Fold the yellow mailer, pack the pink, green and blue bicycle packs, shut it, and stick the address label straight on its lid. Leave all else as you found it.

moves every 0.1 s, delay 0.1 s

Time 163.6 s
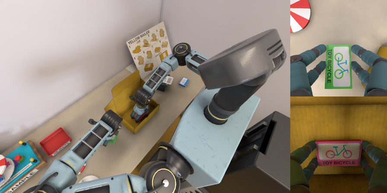C553 R495697362492599507566500575079t519453631i519548632m481548631r481453631e551614407 L452675318469595510530500595044t518530631i519470631m481469631r481531631e444600244

Lm500518496
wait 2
Rt500506500i500490500m500490500r500510500 Lr500483496
Rt500502500i500497500m500497500r500503500
Rt500499500i500501500m500501500r500499500 Lm500519496
Rt500497500i500503500m500503500r500497500
Rt500494500i500505500m500505500r500495500
Rt500481499i500516500m500515500r500481499 Lm500519495r500482496
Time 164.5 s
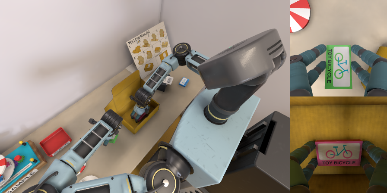C553 R495697362492599507566500575082t519451631i519550631m481550631r481451631e551614407 L452675319469595510530500595044t518530631i519470631m481469631r481531631e444600245

Rt500484500m500515500r500484500
Rt500490500
hold
Rm500501500 Lm500520495
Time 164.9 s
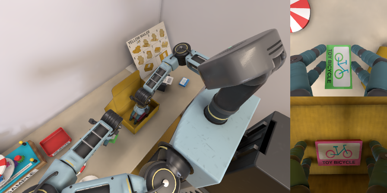C553 R495697362492599507566500575112t519433631i519565631m481565631r481435631e551614407 L452675319469595510530500595044t518530631i519470631m481469631r481531631e444600245

Lr500481495
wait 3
R501495500
R502476499 Lr500480495
R503457499 Lm500521495
R505449500
